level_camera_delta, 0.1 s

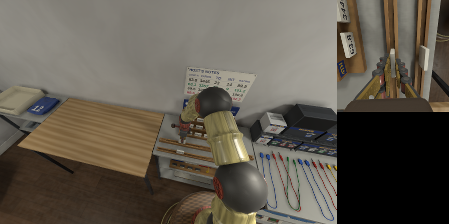R 113 915 526, 0 100 0, -22 0 -98, 9. Base. Camera 991, 0 74 67, 100 0 0

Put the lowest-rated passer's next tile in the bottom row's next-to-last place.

R526467496500500500491
